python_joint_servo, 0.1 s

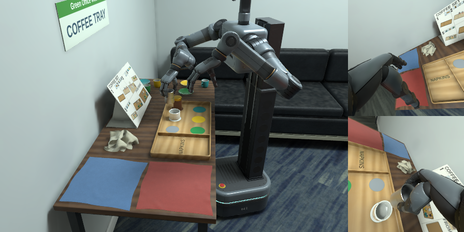R joints 56 41 -72 121 32 -72 65, 494 53 183, 0 0 -100, 88 48 0, 46, tips 17 16 123, 26 77 125, 6 79 125, -14 43 56. L joints -16 65 46 133 76 -92 21, 416 441 381, 0 0 -100, -100 0 0, 96, tips 17 13 122, 29 -106 123, 6 -107 125, -18 -107 121. Torso joints 717. Base. Camera 759 1527 868, -17 -86 -49, -98 20 -2
right.servo_j([0.980, 0.714, -1.261, 2.110, 0.550, -1.263, 1.128])
right.gripper.move(0.046)
right.move_thumb(0.017, 0.016, 0.123)
right.move_index(0.026, 0.077, 0.125)
right.move_middle(0.006, 0.079, 0.125)
right.move_ring(-0.014, 0.043, 0.056)
left.servo_j([-0.283, 1.138, 0.795, 2.329, 1.323, -1.607, 0.363])
left.gripper.move(0.096)
left.move_thumb(0.017, 0.013, 0.122)
left.move_index(0.029, -0.106, 0.123)
left.move_middle(0.006, -0.107, 0.125)
left.move_ring(-0.018, -0.107, 0.121)
torso.move(0.717)
base.move(0.000, 0.000, 0.000)

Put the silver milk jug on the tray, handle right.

right.servo_j([1.001, 0.583, -1.274, 2.032, 0.493, -1.393, 1.276])
right.gripper.move(0.031)
right.move_thumb(0.018, 0.031, 0.122)
right.move_index(0.025, 0.069, 0.124)
right.move_middle(0.006, 0.071, 0.123)
right.move_ring(-0.013, 0.043, 0.056)
left.servo_j([-0.283, 1.137, 0.795, 2.329, 1.324, -1.607, 0.362])
